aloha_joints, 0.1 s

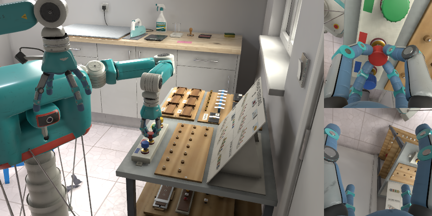R joints 142 42 -101 71 139 -99 -36, 438 -87 1157, 0 0 -100, 0 100 0, 126, tips 0 -73 123, 72 0 123, 0 72 123, -72 0 123. L joints 69 79 -53 127 -83 93 151, 373 297 871, -1 -1 -100, 5 100 -1, 26, tips 0 19 124, 20 0 123, 0 -20 123, -20 0 123. Torso joints 319. Base. Camera 1072 -431 1450, -60 68 -42, 75 67 2
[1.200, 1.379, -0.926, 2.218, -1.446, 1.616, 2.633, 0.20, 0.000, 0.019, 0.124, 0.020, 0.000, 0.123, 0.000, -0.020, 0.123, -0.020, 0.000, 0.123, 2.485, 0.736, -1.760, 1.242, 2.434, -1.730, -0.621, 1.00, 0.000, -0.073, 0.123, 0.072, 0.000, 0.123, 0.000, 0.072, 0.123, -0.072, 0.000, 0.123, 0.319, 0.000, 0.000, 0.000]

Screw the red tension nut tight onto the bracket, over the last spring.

[1.182, 1.373, -0.903, 2.219, -1.450, 1.630, 2.166, 0.08, 0.000, 0.016, 0.121, 0.015, 0.000, 0.120, 0.000, -0.015, 0.120, -0.012, 0.000, 0.120, 2.485, 0.737, -1.760, 1.243, 2.434, -1.729, -0.621, 1.00, 0.000, -0.073, 0.123, 0.072, 0.000, 0.123, 0.000, 0.072, 0.123, -0.072, 0.000, 0.123, 0.319, 0.000, 0.000, 0.000]
